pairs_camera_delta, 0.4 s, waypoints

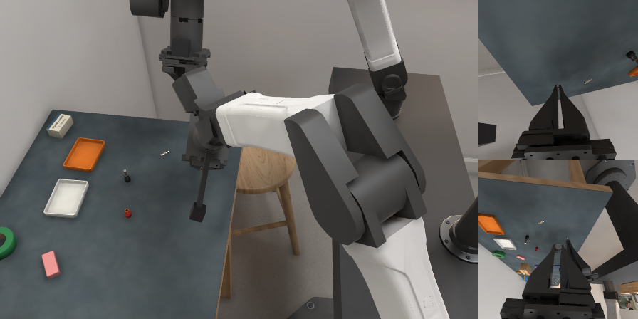R -96 -128 830, -7 93 37, 99 11 -7, 11. L -74 15 825, -19 10 98, -98 -12 -17, 4. Camera 673, 1 -65 -76

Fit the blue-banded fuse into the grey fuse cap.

R: position x=+0 y=+0 z=+0 rotation rx=+0.0 ry=+0.1 rz=+0.0 grip=-10 | L: position x=+0 y=-7 z=-21 rotation rx=+1.0 ry=-15.6 rz=+17.6 grip=-4
